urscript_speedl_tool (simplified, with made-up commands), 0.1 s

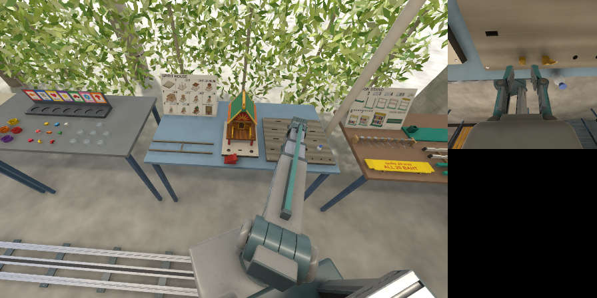R 378 846 641, 0 100 -1, 100 0 -7, 33. Base. Camera 909, 0 79 61, 100 0 0

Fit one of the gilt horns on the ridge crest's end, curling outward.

speedl(in_tool([0.001, 0.000, 0.095, 0.00, 0.00, 0.00]), a=5)
rq_move(168)
set_base([0.000, 0.000, 0.00])
